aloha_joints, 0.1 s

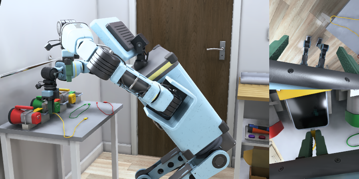R joints 137 36 -99 79 -80 86 -116, 627 -223 64, 2 5 -100, -36 -93 -6, 9. L joints 163 23 -88 83 -58 109 -114, 491 107 322, 0 0 -100, 0 -100 0, 110. Torso joints 242. Base. Camera 381 1585 621, -11 -96 -24, -99 12 -1
[2.837, 0.403, -1.533, 1.440, -1.017, 1.904, -1.998, 1.00, 2.390, 0.620, -1.724, 1.382, -1.399, 1.495, -2.026, 0.08, 0.242, 0.000, 0.000, 0.000]

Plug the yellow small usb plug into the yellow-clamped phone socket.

[2.836, 0.402, -1.533, 1.438, -1.018, 1.904, -1.999, 1.00, 2.389, 0.611, -1.725, 1.360, -1.401, 1.495, -1.990, 0.00, 0.242, 0.000, 0.000, 0.000]
